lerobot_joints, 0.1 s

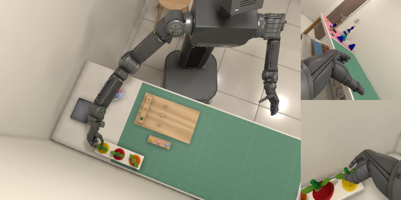R joints 30 45 4 52 59 -39 34, 623 -579 103, 61 44 -66, 56 -83 -3, 12, tips 13 22 104, 12 57 105, 6 37 60, -8 35 53, -18 34 48. L joints -40 29 9 109 25 22 101, 382 333 77, 76 -64 10, -64 -76 8, 81, tips 13 10 103, 18 -89 104, 3 -89 105, -11 -90 102, -24 -88 86. Torso joints 720. Base. Camera 647 -285 1384, -21 -2 -98, -4 100 -2
{"right_j1.pos": 29.6, "right_j2.pos": 44.6, "right_j3.pos": 4.0, "right_j4.pos": 52.1, "right_j5.pos": 59.4, "right_j6.pos": -39.2, "right_j7.pos": 34.5, "right_grip.pos": 15, "right_thumb_x.pos": 12.6, "right_thumb_y.pos": 22.2, "right_thumb_z.pos": 104.2, "right_index_x.pos": 12.4, "right_index_y.pos": 56.8, "right_index_z.pos": 105.0, "right_middle_x.pos": 5.7, "right_middle_y.pos": 37.2, "right_middle_z.pos": 60.4, "right_ring_x.pos": -8.1, "right_ring_y.pos": 35.0, "right_ring_z.pos": 53.3, "right_little_x.pos": -18.2, "right_little_y.pos": 33.5, "right_little_z.pos": 48.3, "left_j1.pos": -40.4, "left_j2.pos": 28.6, "left_j3.pos": 9.0, "left_j4.pos": 108.5, "left_j5.pos": 25.3, "left_j6.pos": 22.2, "left_j7.pos": 101.0, "left_grip.pos": 100, "left_thumb_x.pos": 12.6, "left_thumb_y.pos": 10.3, "left_thumb_z.pos": 103.3, "left_index_x.pos": 17.8, "left_index_y.pos": -89.0, "left_index_z.pos": 104.3, "left_middle_x.pos": 3.3, "left_middle_y.pos": -89.5, "left_middle_z.pos": 105.3, "left_ring_x.pos": -10.6, "left_ring_y.pos": -90.1, "left_ring_z.pos": 102.1, "left_little_x.pos": -23.6, "left_little_y.pos": -87.9, "left_little_z.pos": 85.7, "t1.pos": 719.9, "forward.pos": 0.0, "left.pos": 0.0, "turn_left.pos": 0.0}

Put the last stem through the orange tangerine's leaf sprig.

{"right_j1.pos": 10.7, "right_j2.pos": 47.8, "right_j3.pos": 9.9, "right_j4.pos": 76.0, "right_j5.pos": 51.1, "right_j6.pos": -41.3, "right_j7.pos": 54.5, "right_grip.pos": 16, "right_thumb_x.pos": 12.7, "right_thumb_y.pos": 22.0, "right_thumb_z.pos": 104.2, "right_index_x.pos": 12.3, "right_index_y.pos": 56.7, "right_index_z.pos": 105.0, "right_middle_x.pos": 5.6, "right_middle_y.pos": 37.3, "right_middle_z.pos": 61.0, "right_ring_x.pos": -8.1, "right_ring_y.pos": 35.2, "right_ring_z.pos": 54.7, "right_little_x.pos": -18.0, "right_little_y.pos": 33.5, "right_little_z.pos": 48.6, "left_j1.pos": -40.4, "left_j2.pos": 28.6, "left_j3.pos": 9.1, "left_j4.pos": 108.6, "left_j5.pos": 25.3, "left_j6.pos": 22.1, "left_j7.pos": 101.0, "left_grip.pos": 100, "left_thumb_x.pos": 12.6, "left_thumb_y.pos": 10.3, "left_thumb_z.pos": 103.3, "left_index_x.pos": 17.8, "left_index_y.pos": -89.0, "left_index_z.pos": 104.3, "left_middle_x.pos": 3.3, "left_middle_y.pos": -89.5, "left_middle_z.pos": 105.3, "left_ring_x.pos": -10.6, "left_ring_y.pos": -90.1, "left_ring_z.pos": 102.1, "left_little_x.pos": -23.6, "left_little_y.pos": -87.9, "left_little_z.pos": 85.7, "t1.pos": 719.4, "forward.pos": 0.0, "left.pos": 0.0, "turn_left.pos": 0.0}
